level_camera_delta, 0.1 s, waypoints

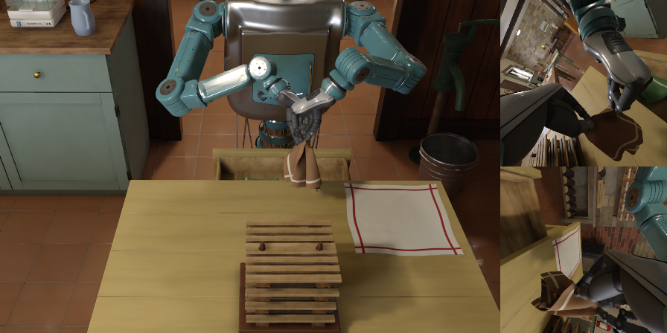R 141 811 1132, -1 67 -74, 100 1 0, 0, tips 14 39 125, 16 52 126, 6 45 62. L 143 766 1079, -1 98 -20, 100 1 -1, 0, tips 16 -40 124, 16 -54 125, 7 -45 63. Base. Camera 1779, 0 62 78, 100 0 0

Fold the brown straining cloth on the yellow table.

R498503494497500500501t503522491i504479491m500500500 L497499495500500500500t502483493i504518492m500500500 B500500500
